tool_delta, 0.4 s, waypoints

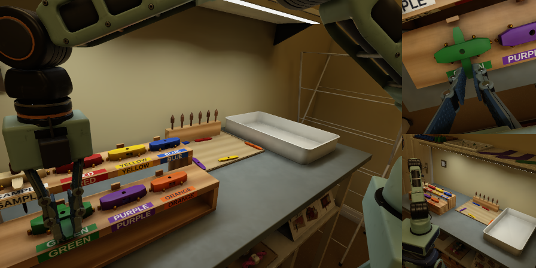R -205 285 293, 0 100 -1, 79 0 62, 15. Base. Camera 409, 3 36 93, 100 -7 0

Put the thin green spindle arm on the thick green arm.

R507501500500500500485 B500500500
